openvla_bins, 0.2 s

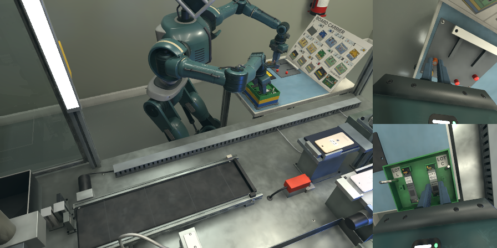R 397 -177 1393, 33 59 74, 34 65 -68, 19. L 568 -409 1710, 1 73 69, 50 59 -63, 13. Base. Camera 894, -1 -72 -69

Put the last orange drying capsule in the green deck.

128 129 128 128 128 128 30 128 128 128 128 128 128 19 128 128 128
